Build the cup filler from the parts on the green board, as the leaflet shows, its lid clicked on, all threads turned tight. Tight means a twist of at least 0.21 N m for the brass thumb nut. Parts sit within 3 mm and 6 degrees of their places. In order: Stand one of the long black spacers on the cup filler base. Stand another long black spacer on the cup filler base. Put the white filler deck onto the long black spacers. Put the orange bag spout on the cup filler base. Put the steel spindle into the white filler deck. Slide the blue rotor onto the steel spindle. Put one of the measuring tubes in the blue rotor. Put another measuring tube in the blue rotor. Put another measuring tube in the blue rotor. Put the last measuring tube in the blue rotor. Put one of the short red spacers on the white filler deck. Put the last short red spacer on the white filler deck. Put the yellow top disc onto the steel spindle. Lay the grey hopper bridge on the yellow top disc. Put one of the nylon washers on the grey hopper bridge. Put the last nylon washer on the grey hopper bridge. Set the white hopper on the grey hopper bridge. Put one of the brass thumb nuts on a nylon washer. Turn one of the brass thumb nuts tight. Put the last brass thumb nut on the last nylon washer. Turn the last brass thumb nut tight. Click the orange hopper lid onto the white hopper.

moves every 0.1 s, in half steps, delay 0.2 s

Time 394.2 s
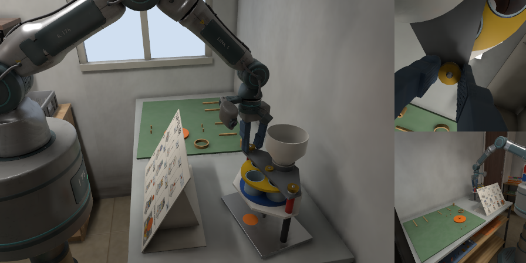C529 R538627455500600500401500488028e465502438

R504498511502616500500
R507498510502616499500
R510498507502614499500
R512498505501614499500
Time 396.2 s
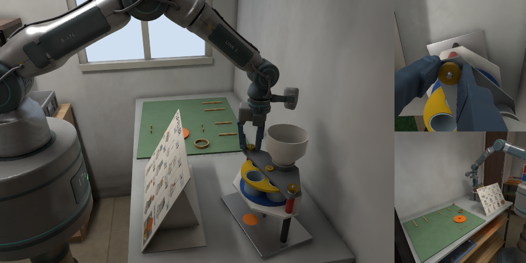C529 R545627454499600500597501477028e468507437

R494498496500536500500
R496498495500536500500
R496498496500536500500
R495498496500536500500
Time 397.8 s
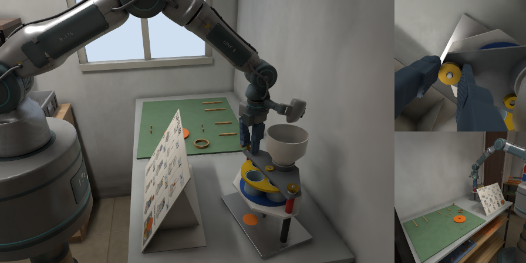C529 R543627452500600500557500418028e467506436

R497496500502514501500
hold
hold
hold
R497496501500504500511
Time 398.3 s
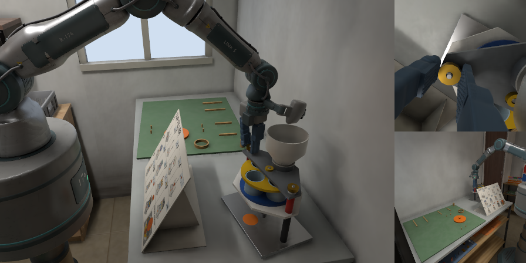C529 R543627452499600500553501415028e467506436

hold
hold
hold
hold
hold
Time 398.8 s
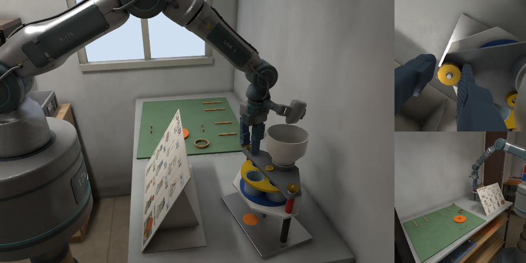C529 R543627452499600500552501415039e467506436

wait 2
R499496497
R500490496
R499468495
R496444500500498500495
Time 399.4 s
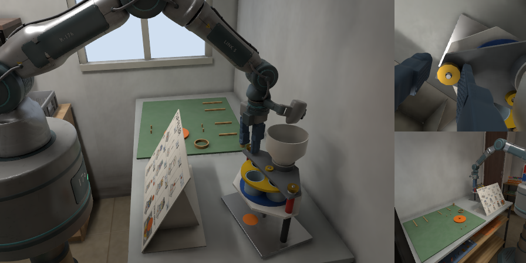C529 R544626452499600500552501414039e467506436

R480440525500492500500
R462454554500488500500
R446488586500482500500
R434520602500478500500
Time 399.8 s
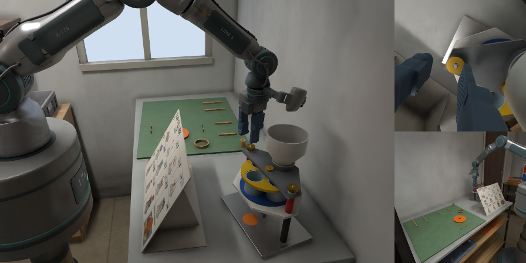C529 R540616457500600500556501417034e462498438

R428542608500476500500
R432546607500476500500
R429546606501474501500
R430546605501474501500
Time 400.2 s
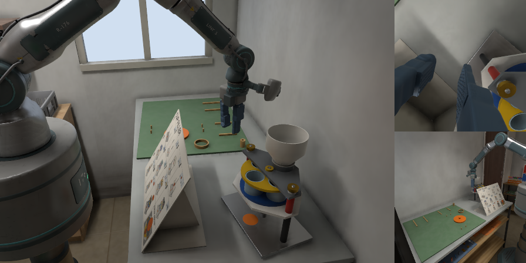C529 R526623479500600500569500428034e458498451

R431546605503476500500
R431546605503478500500
R431546604500476500500
R431546603500476500500
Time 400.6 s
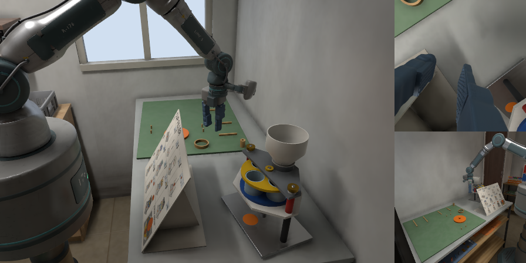C529 R512634502499600500581500441034e453502465

R429546604503476501500
R431546606503476501500
R432544603502476499500
R432546605502476499500
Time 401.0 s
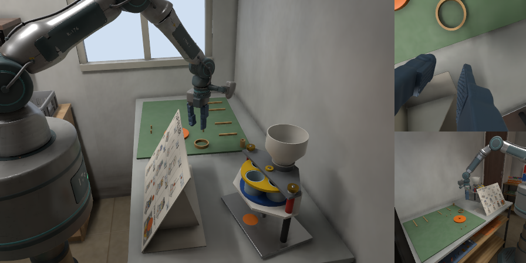C529 R498644524499600499590500457034e448511480

R430544604502476499500
R430546603503476501500
R433544602502476501500
R439542597502478499500
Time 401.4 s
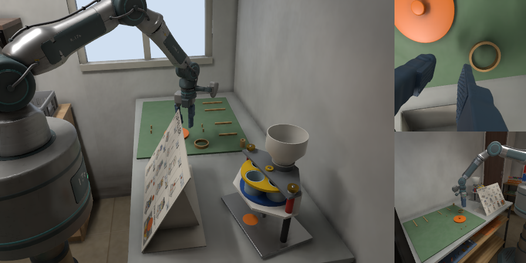C529 R483654547500600499596500473034e440523494

R451530574502484500500
R466520549502490500500
R485506520
R495500505502498500500
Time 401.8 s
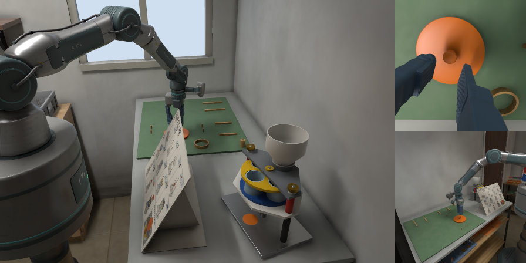C529 R473662563500600499599500486034e433535502

R500496498
hold
hold
hold
R500496496
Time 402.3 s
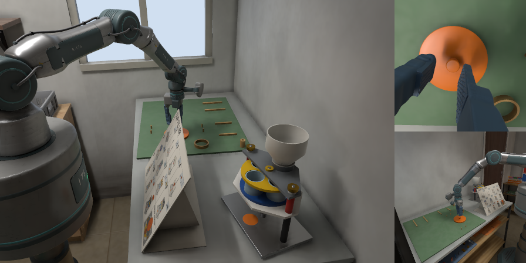C529 R472662564500600499599500487034e433536503

R499494494
hold
hold
R498498498
hold
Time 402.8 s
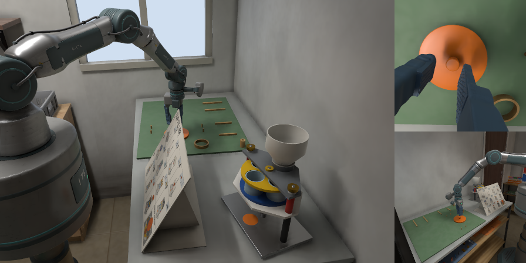C529 R472662564500600500599500486034e433535502

E493500
E472500
E442500
E408500
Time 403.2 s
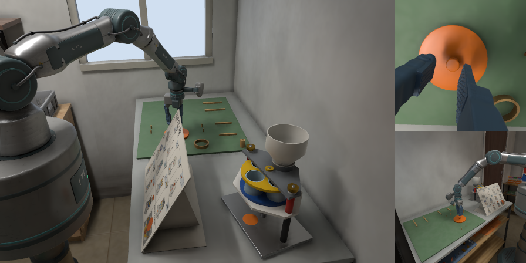C529 R472662564500600500599500486034e433536502

E378500
E357500
E348500
E350500
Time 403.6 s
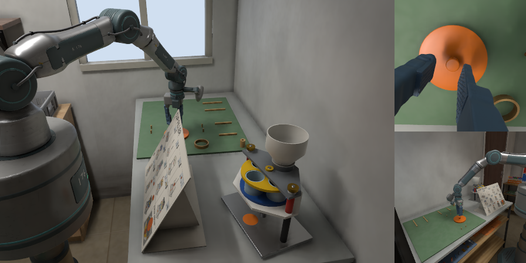C529 R472662564500600500599500486034e433536502

E364500
E389500
E423500
hold
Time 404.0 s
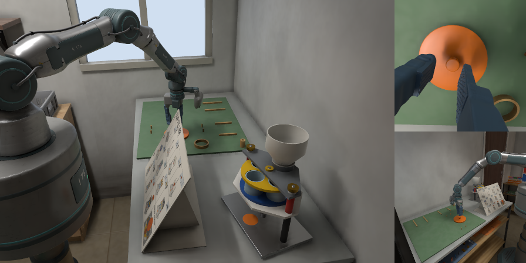C529 R472662564500600500599500486034e433536502

hold
hold
hold
hold
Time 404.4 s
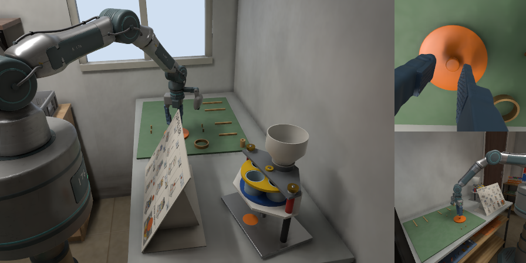C529 R472662564500600500599500486034e433536502

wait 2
R499506496
R499518494
R499536494
R497544496
R496538499
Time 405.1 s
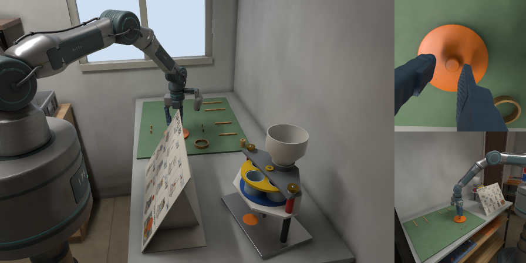C529 R473665563500600499599500486034e433539503

R494522499
R496508499
hold
hold
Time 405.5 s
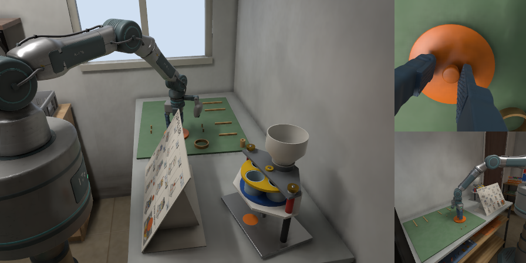C529 R472673564500600499599500486034e434544503

R497496496502500500466
hold
hold
hold
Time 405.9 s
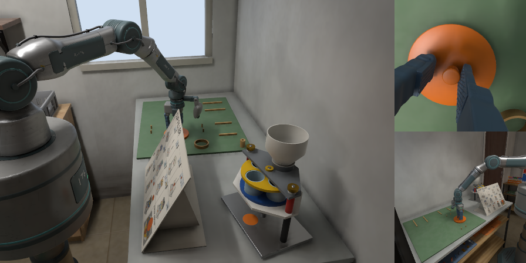C529 R472673563500600500599500486034e434544503

hold
hold
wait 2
R498472498
R501446496
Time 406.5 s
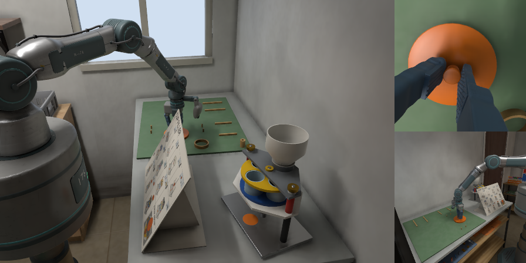C529 R472673563500600500599500486021e434544503

R515416476500504500500
R531404447498508502500
R550404422500514502500
R562418405498516500500
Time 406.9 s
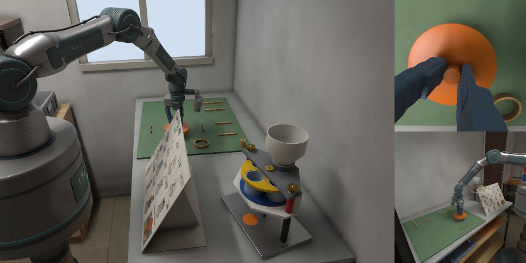C529 R475658559500600500599500484021e435529499

R568428398498518500500
R569432395498520500500
R570434393498520500500
R570434393498518501500
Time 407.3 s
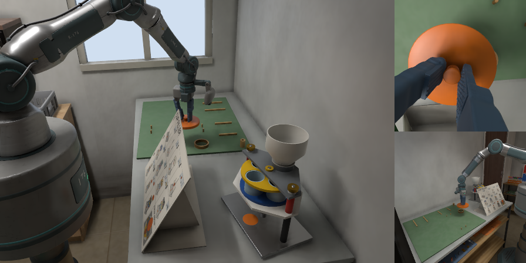C529 R489643539499600501596501471021e442512486

R572436393498518501500
R571436392499520498500
R571434393499520498500
R570434393498520501500
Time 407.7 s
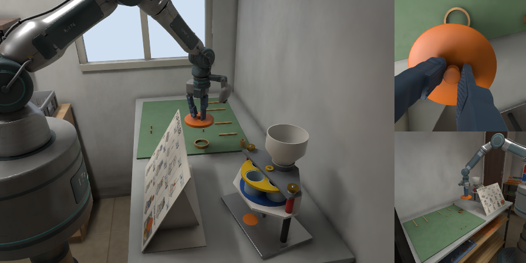C529 R505630517499600501591501458021e448501472

R569434393498518501500
R570436395497518499500
R569434394499520498500
R570434394500520500500
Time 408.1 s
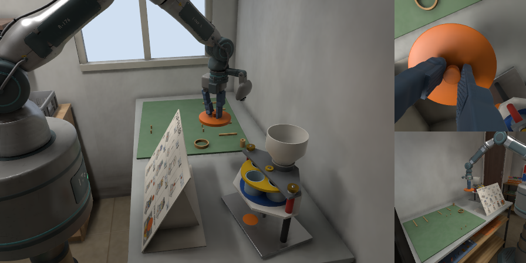C529 R520616495499600501584501446021e452495458

R571434395500518500500
R569436396497518500500
R570436395497520500500
R569436396499520498500
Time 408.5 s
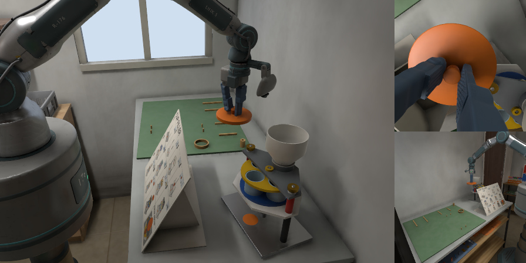C529 R535603473499600501576501435021e456492445

R565446399500518500500
R557458409499516499500
R540482436499512499500
R523502465
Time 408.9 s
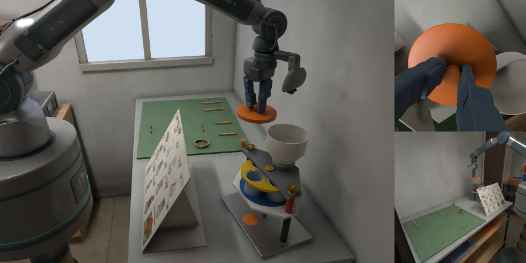C529 R549592452499600501566501425021e461495434

R508508488
R500502497
hold
R496498499500502500500
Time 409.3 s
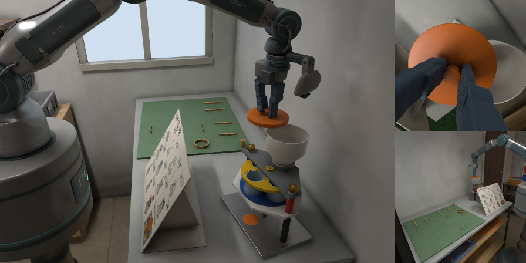C529 R553593448500600500564501423021e463498432

R497498500
hold
hold
hold
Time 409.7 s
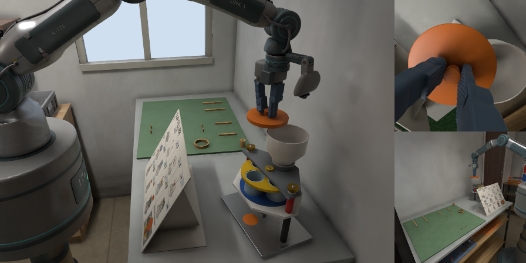C529 R553593448500600500564501423021e463498432

hold
R494498501
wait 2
R497496500
hold
R501496496
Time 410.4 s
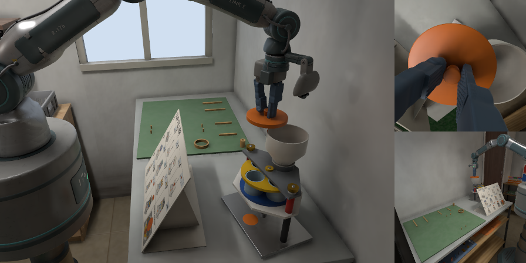C529 R552593448500600500564501423021e463497432

R507498488
R519498471
R533498454
R543498442501500498500
R544502438
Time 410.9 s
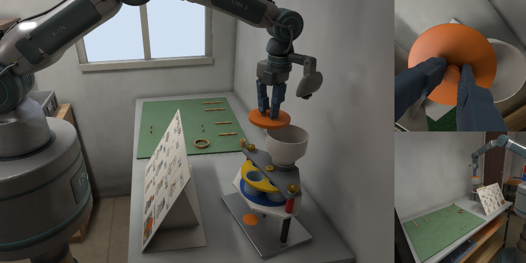C529 R556593444499600500564501423021e466501430

R535506451
R519514471
R505514491
hold
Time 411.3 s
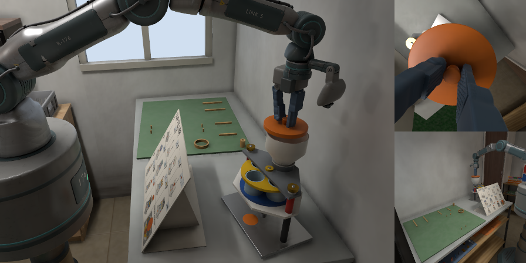C529 R564594433499600501564501423021e471511425

hold
hold
hold
R497500500
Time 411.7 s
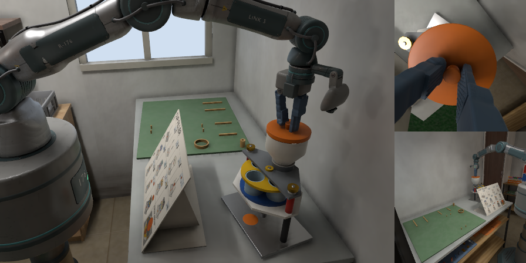C529 R565596432500600501564501423021e471511425

R496502499
R496506499
R496506499
R497506500
R497508500498500499500
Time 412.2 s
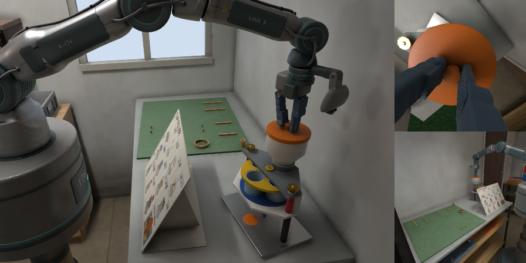C529 R565597432500600501564501423021e471511425

R496508499
hold
hold
hold
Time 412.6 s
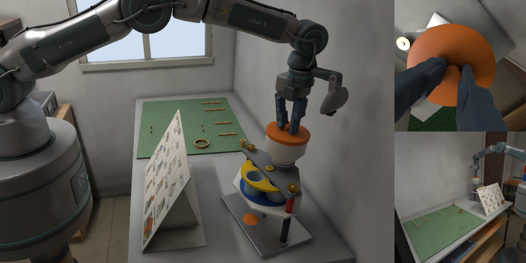C529 R565598432500600501564501423021e472512425

R497506500
hold
hold
R494506501
R494506498
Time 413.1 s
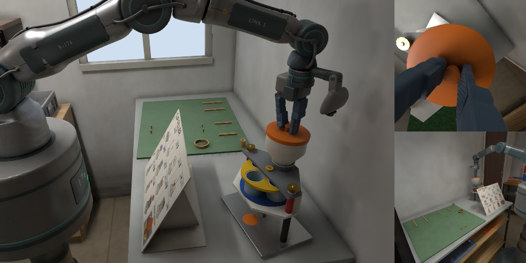C529 R565598432500600501564501423021e472512425

hold
R492506501
hold
R493504502
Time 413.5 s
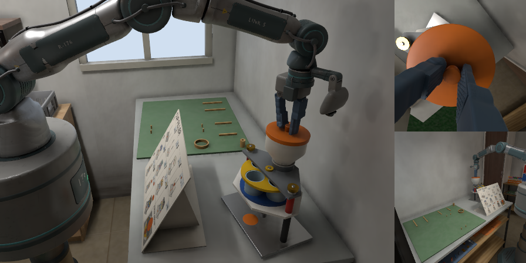C529 R565598432500600501564501423021e471511425

R496500502
R496500502
R497502500498500499500
R497506500
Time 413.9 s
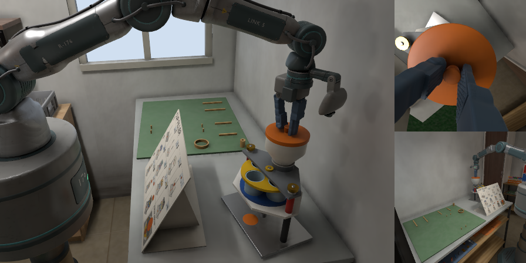C529 R564599432500600500564500423021e471511425

R497508500497500497500
R496510499
R496512499497500497500
R497514497
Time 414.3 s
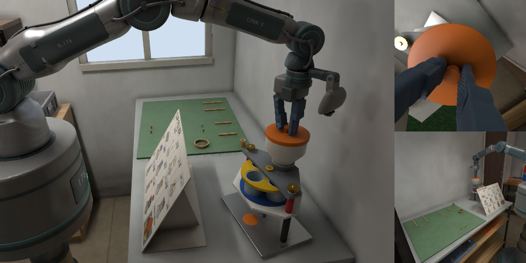C529 R564599432502600499564498423021e471511425

R498516499
R498518499
R496522499
R496524499
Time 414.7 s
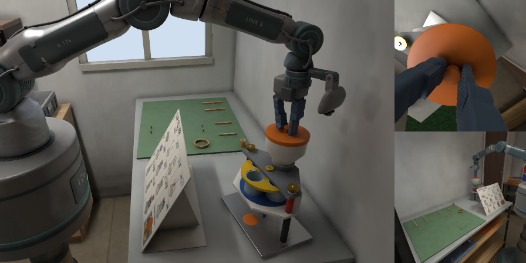C529 R565599432502600498564497423021e471511426

hold
R496528499499500502500
R496528499
R496530499
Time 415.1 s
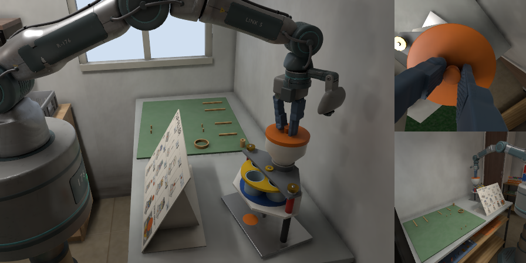C529 R565599432502600498564497423021e471511426

R496534499
R496536499
R496538499499498502500
R500498500500500500500
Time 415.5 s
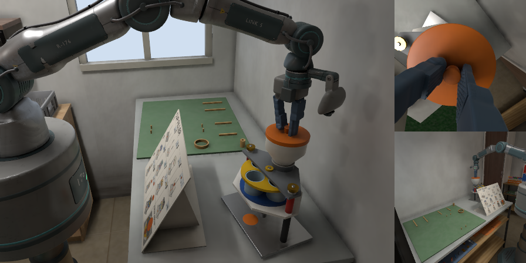C529 R565599432502600498564497423021e472512426

hold
hold
hold
hold
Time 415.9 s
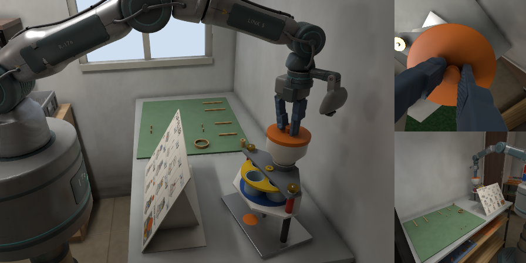C529 R565599432502600498564497423021e471511426

hold
R497498500500500500515
hold
hold
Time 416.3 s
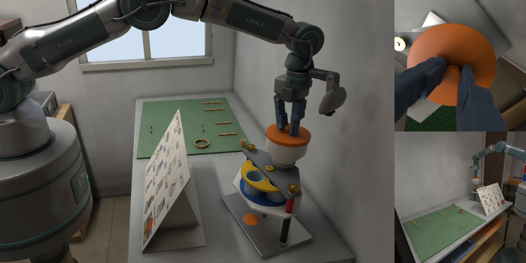C529 R565599432502600498564497423021e471511426

hold
R497496500
R498480499
R497458497
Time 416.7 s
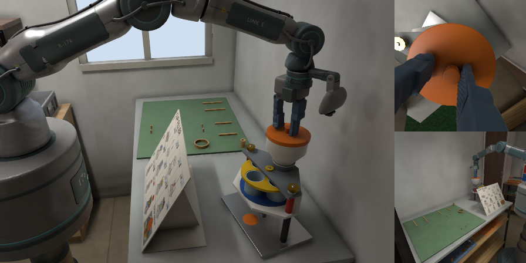C529 R565599432502600498564497423036e471511426

R486426498
R464408499
R428424502
R391454506
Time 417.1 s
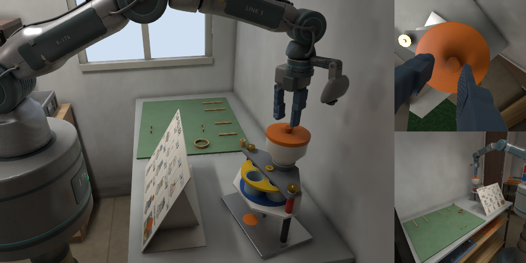C529 R563586432503600498564497423036e467502425

R371474507
R369480508
R370484506
R376484506
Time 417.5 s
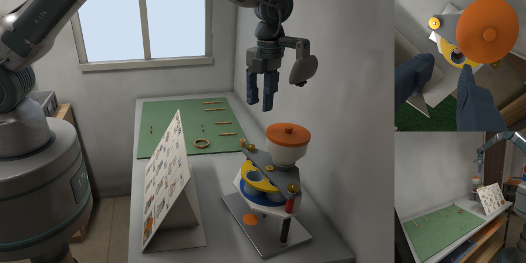C529 R538579433503600498564496423036e448479425

R401486503
R433490502
R467496502
hold
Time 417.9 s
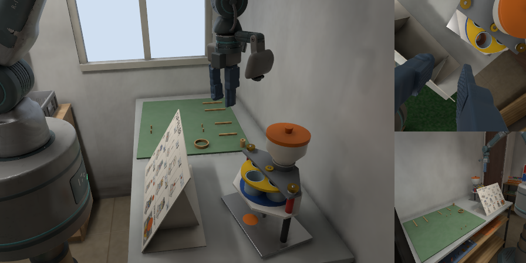C529 R518577434504600498564496423036e432467424

hold
hold
hold
hold
